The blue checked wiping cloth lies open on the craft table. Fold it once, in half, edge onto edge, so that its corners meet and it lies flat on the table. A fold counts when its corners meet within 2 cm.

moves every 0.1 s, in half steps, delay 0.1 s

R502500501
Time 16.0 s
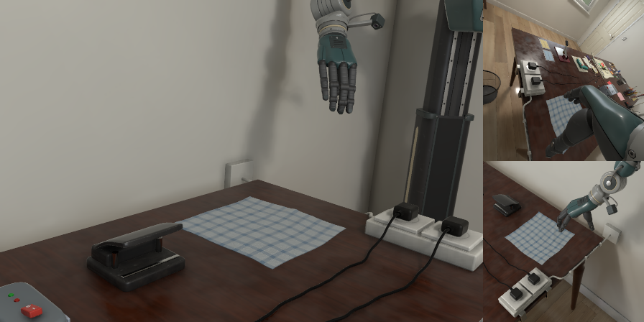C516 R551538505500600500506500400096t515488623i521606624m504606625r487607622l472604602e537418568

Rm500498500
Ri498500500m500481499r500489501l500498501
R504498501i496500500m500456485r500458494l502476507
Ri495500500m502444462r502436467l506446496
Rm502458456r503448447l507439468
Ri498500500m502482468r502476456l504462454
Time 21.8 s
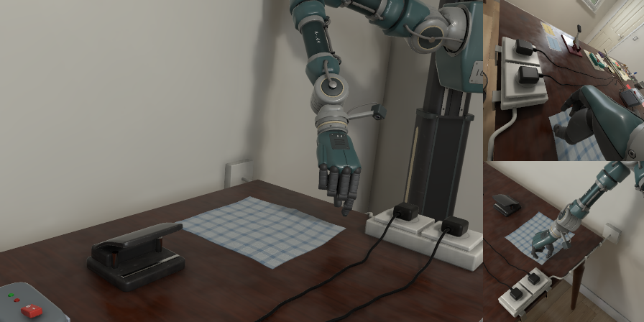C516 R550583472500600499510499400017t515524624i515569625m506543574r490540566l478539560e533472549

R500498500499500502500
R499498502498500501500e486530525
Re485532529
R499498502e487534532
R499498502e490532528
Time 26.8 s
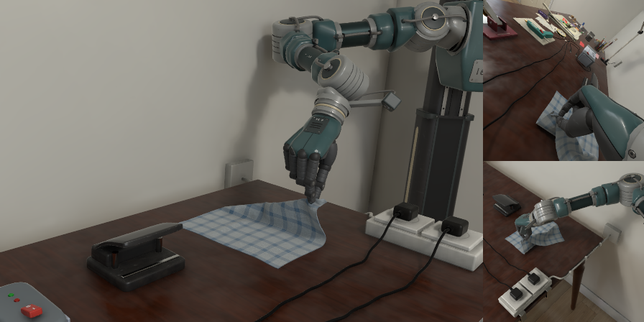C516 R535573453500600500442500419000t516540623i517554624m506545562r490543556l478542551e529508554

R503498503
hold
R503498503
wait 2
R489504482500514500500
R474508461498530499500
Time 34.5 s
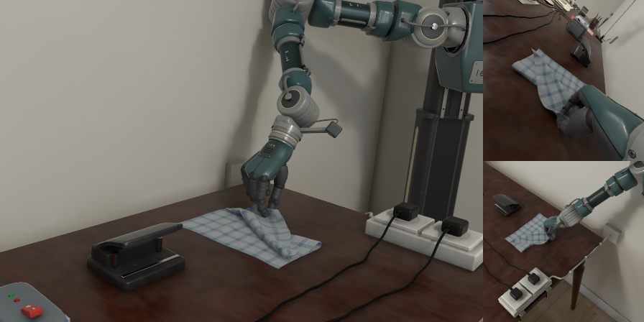C516 R517591481503600503432504426000t516540622i516555623m507545563r490541557l479541552e528486562

R474440482497526503500i501496499r500502499
R464448475497532503500
R454458472497532503500t501505499i501495499
R450472471498530501500
R451482473497526503500
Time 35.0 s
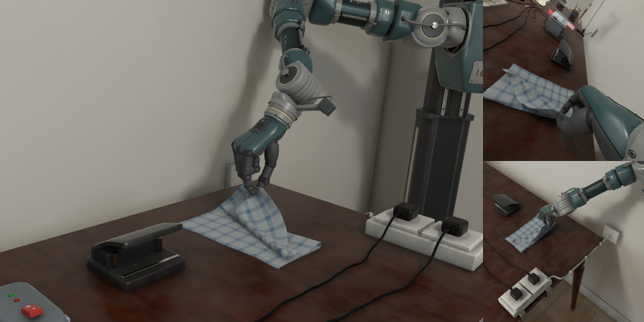C516 R509578476501600501418501443000t516539623i517555623m507545563r490543556l478542551e528486562

R469492485499516502500t500507498i500494498
R489496495499506502500
Ri501494498
hold
hold
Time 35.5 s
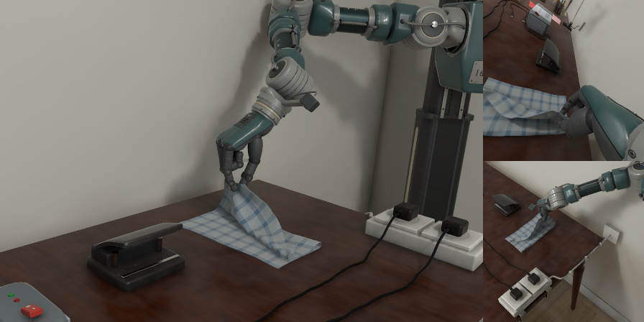C516 R502576472500600500411500454000t515540623i516555624m507545562r490543556l478542551e528493561

Ri501493498
R503500503
R503500503
Rt501508498
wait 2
Rt501508497i501492497
R487498494500506500500
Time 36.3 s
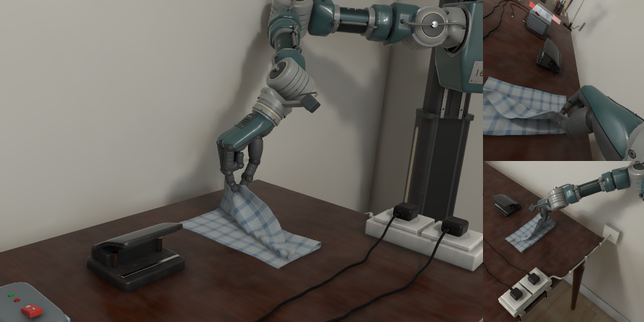C516 R502577472500600500411500454000t515540624i516555624m507545562r490543556l478542551e528493561

R461500483500516500500
R440506476500524500500
R434512477500528500500
R441526481498530501500
R454544487498530501500
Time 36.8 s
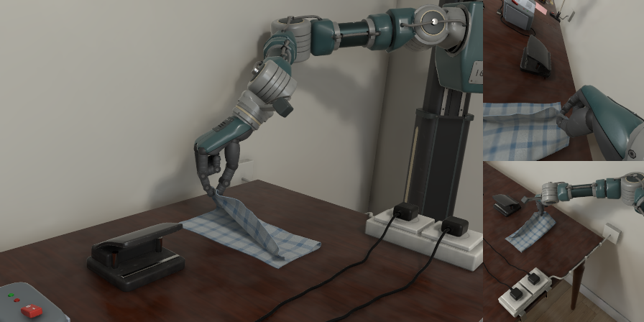C516 R490579466501600500405501470000t515540623i516555624m507545562r490543556l478542551e529507556

R473554492499524502500
R488548497499514502500
R498532501499506502500
hold
R501502504
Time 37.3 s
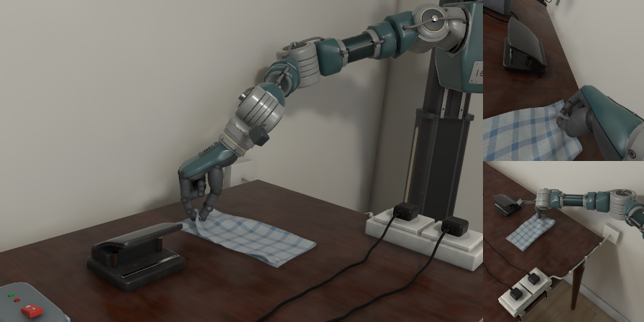C516 R485590464500600500401500483000t515540623i516555624m507545562r490543556l478542551e534522548

hold
R501498502
hold
hold
R501496502
R501494502
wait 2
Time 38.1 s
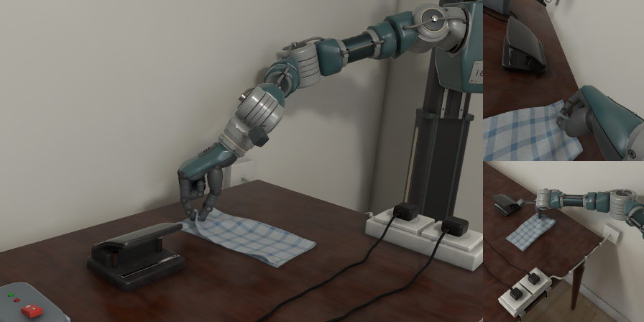C516 R485590464500600500401500483000t515540623i516555624m507545562r490543556l478542551e534522548

hold
Rt501507498i501493498m500500501
R504498501t500501499i500499499m499500504r500499502l500500502
Rt500493501i499506501m499499509r500498507l501498504
Rt500491501i499508501m500499507r500498506l501497507
Rt500491501i499508501
Rt500495501m500500502r500500502l500499504
Rt500499500m500500502r500500502
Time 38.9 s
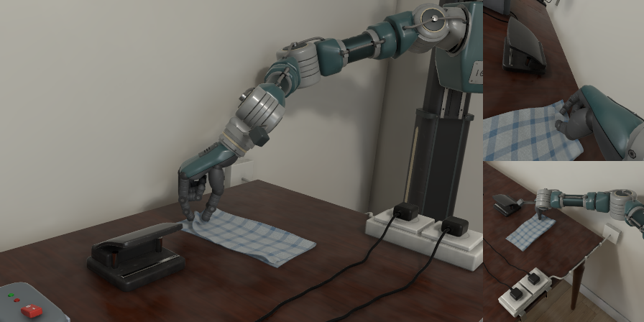C516 R485590464500600500401500483006t515532624i516562625m507544571r490541562l479539557e534522548

Rr500500502
R503498503t500498500i500503500m500500502r500500502l500500501
R508498502r500500502
R510498503t500495500i500505500
R510498503t500496500
R508498502t500495500i499505500m500500501
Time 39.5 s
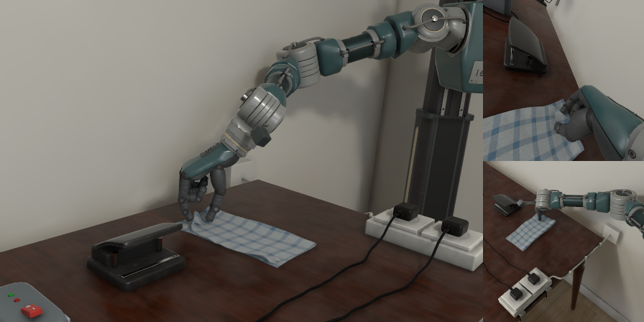C516 R486590464500600500401500483012t515528625i516566625m507544574r490540566l478539560e534522548

R508498502t500496500
R510500503t500496500i500503500
R512500503
R506498502499500502500
R492494500500500508500
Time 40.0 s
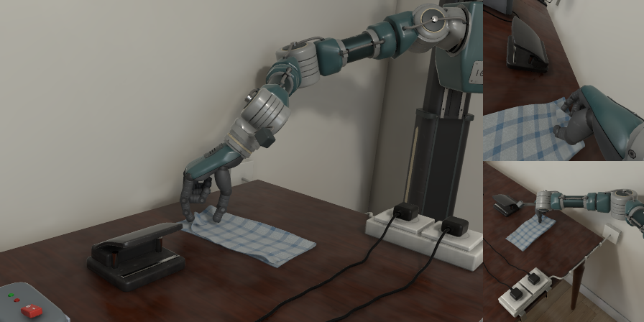C516 R488590464500600500401500484021t515522624i515572625m507544575r490540566l478539560e534522549

R480494498498500514500e503500490
R469494499497500518500
R463494500497500518500
R461494499497500516500
R463494498497500516500
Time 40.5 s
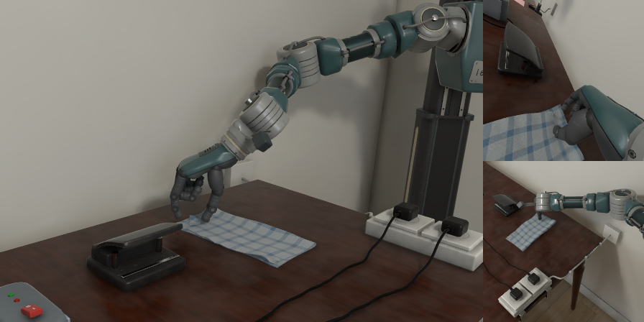C516 R481589464489599498402488484021t515522624i515572625m507544575r490540566l478539560e534522548

R463496498496500513500
R471498500497502510500
R479500500498502506500
R491504502499500504500
R498508501
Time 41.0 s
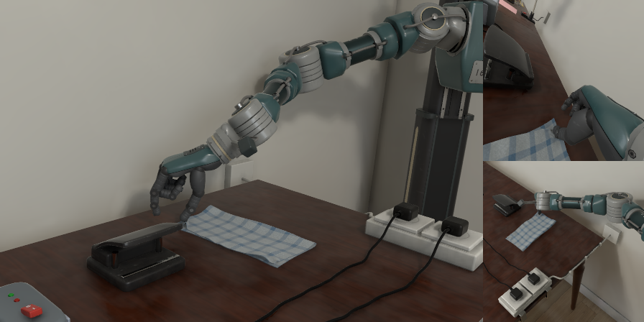C516 R472589462479598497403479485021t515521624i515572625m507544575r490540566l478539560e536524545

R499506504499500502500
R501502502
hold
hold
R505474504t500497500i499503500
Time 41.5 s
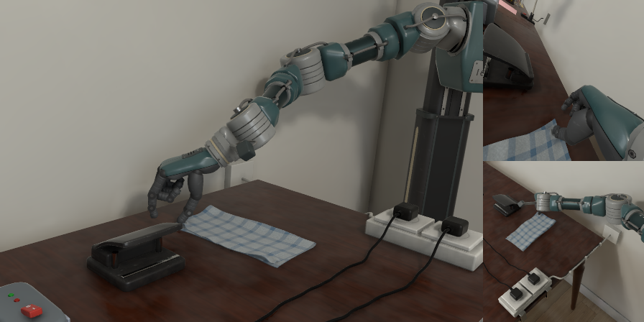C516 R471590462478597496404478484021t515522624i515572625m507544575r490540566l478539560e536525544

R512444503500498500500t500490500i499509500
R523420509501492496500t501485500i500514500
R538418513503484490500t500485500i500514500
R554424516504478485500t500491500
R566436517507474483500
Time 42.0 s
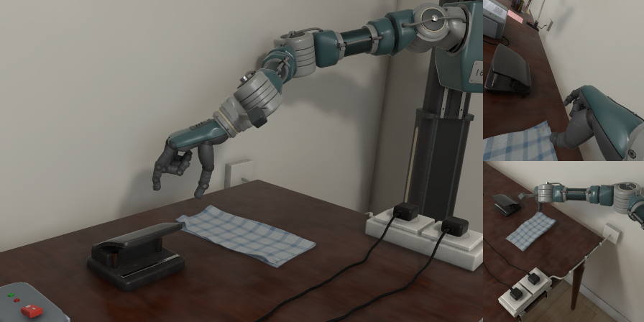C516 R476575464482598496404482477044t515506625i515587625m507544575r490540566l478539560e531516551

R574450517507474481500
R575462520506474481500
R570476518505478483500
R558486517504482487500
R535494510
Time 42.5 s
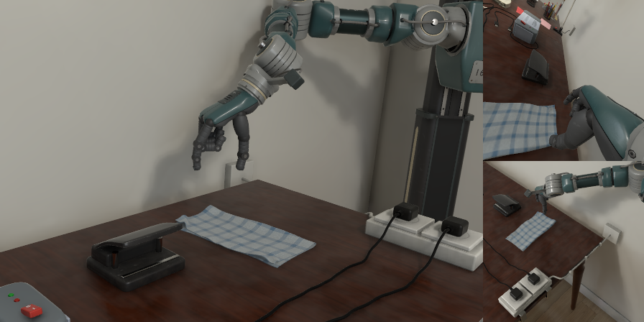C516 R494565468498600499410497457047t515504625i515589625m507544575r490540566l478539560e528494560

R513496506501496496500
hold
hold
R483510501500496500500t500502500i500496500
R464524502500494500500t500508500i500491500
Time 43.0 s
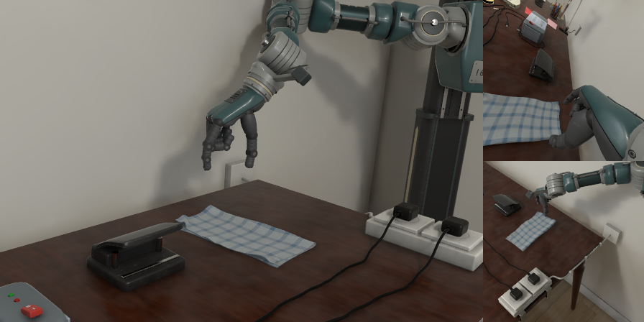C516 R496565469500600500411500454047t515504625i515589625m507544575r490540566l478539560e528490561

R453536503500492500500t500511500i500487500
R456538502499492502500t500511500i500488500
R462544502499492502500t500510500i500495500
R468548503500492500500t500503500
R478554504500494500500t500501500i500495500m500500499r500500499l501500499
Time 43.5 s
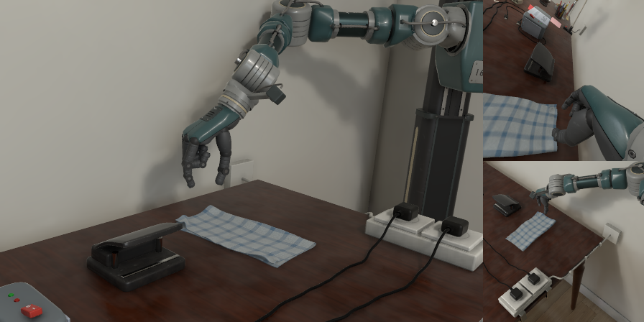C516 R485576469501600500415501448026t515518625i515575625m507544575r490540566l478539560e528497559

R489556503499496502500i500498500m499500500r500499500l501500500
R498556501t500501500r500499500
R499552502500498500500t501507499i501495499m500500499r500500499l500500499
R501540502t500503500i500499500m501500500r500501500l500501500
R501524502t500503500i500497500m501500500
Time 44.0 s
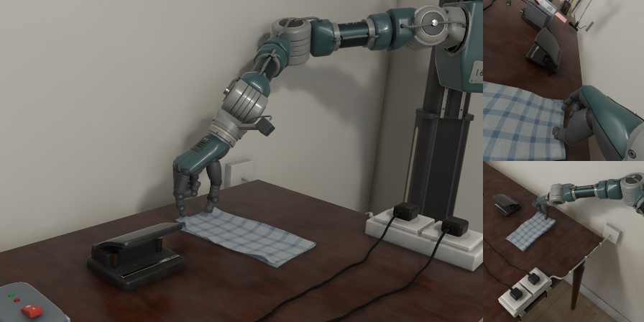C516 R483590469501600501417501445021t515521624i515571625m506544574r490540565l479539559e529508557

R501510502t500499500i500502500m500500501r500500501l500500501
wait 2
Rt499500500i499502500
Rt499497501i499504501
R502502501t499497500i499505501
R500502500t499495500i500506500
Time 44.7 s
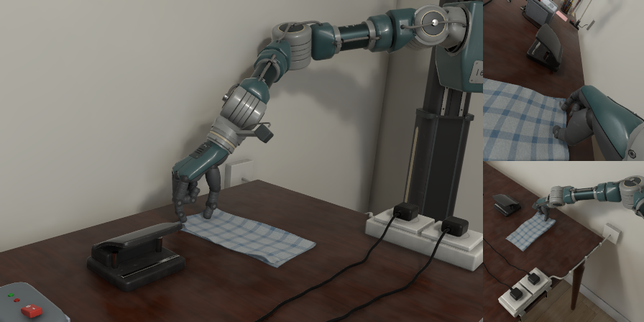C516 R483592469501600500417501445022t515521624i515573625m506544574r490540566l479539560e529511556

R500502500t499494500i500506500
R498502499
R498502499t500493500i500507500
R498502501t500493500
hold
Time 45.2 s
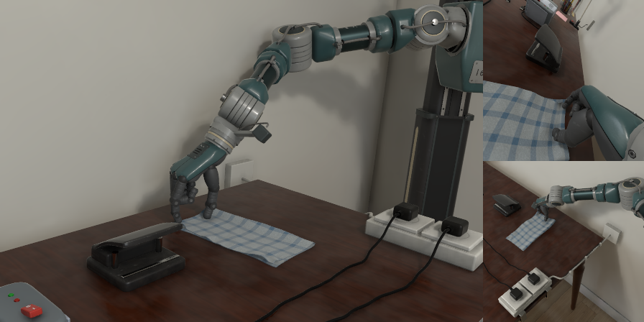C516 R482592468501600500417501445029t515516624i515578625m506544574r490540566l479539560e530512555

R503498503
R505486504t499500500i500501500
R505476504t500507500i500494500m500500499r500500499l500500499
R503476503t501513499i501489499m500500497r500500497l500500497
R501488502499500502500t501513499i501488499l501500497
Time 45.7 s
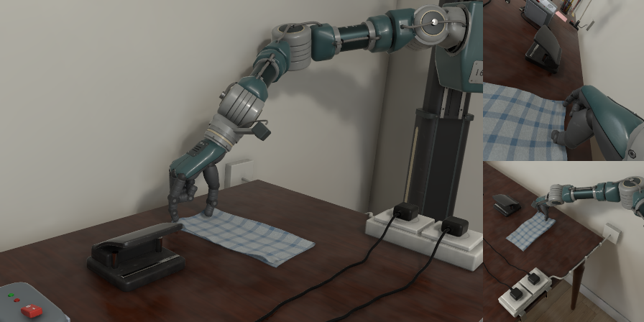C516 R482590468501600500417501445033t515514624i515581625m506544574r490540566l479539560e529511556

Rt500496500i500502500m500500501r500500501l500500501
Rl500500502
hold
hold
R506472502t500495500i500505500
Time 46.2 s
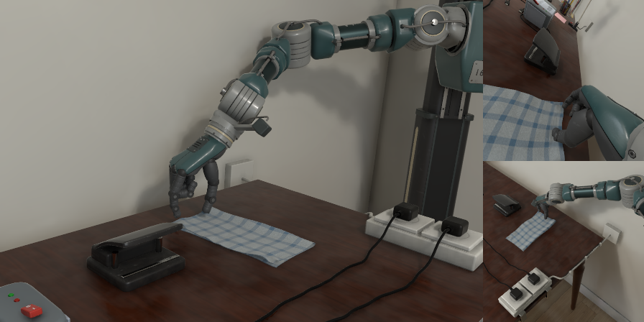C516 R481589468500600500417500445030t515516624i515578625m506544574r490540566l479539559e529510556

R510446503t500490500i500510500
R516422503500504500500t500490500i500510500
R526420503500510500500
R542428500498512499500
R552442500500510500500
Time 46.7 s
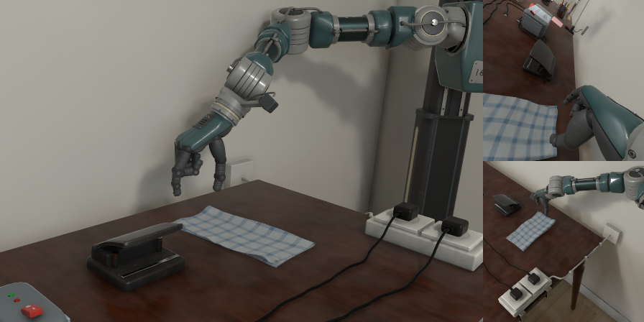C516 R484576468500600500415500448046t515505624i515589625m506544574r490540566l479539559e528501559

R552456500500508500500
R546468501500508500500
R529484500
hold
hold
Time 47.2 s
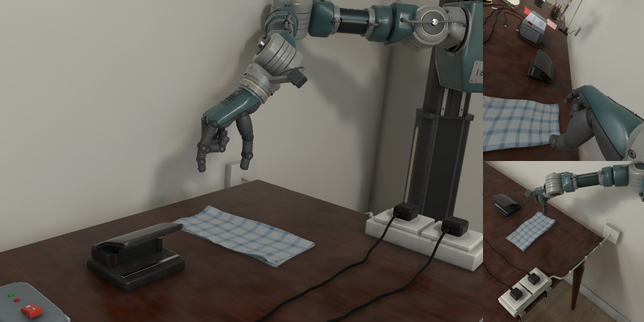C516 R495565468499600500411499454047t515505624i515589625m506544574r490540566l479539559e528494560

hold
hold
hold
hold
hold
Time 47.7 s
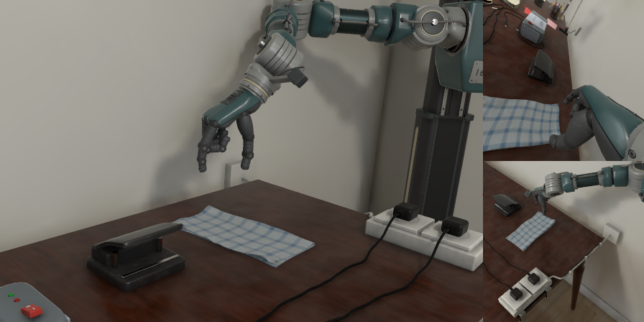C516 R495566468500600500411500454047t515505624i515589625m506544574r490540566l479539559e528494560

hold
hold
hold
hold
hold
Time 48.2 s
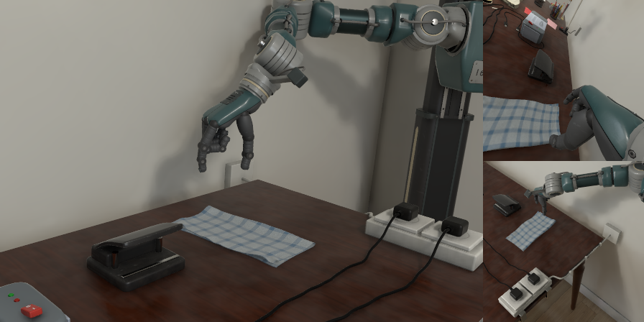C516 R495566468500600500411500454047t515505624i515589625m506544574r490540566l479539559e528494560

done
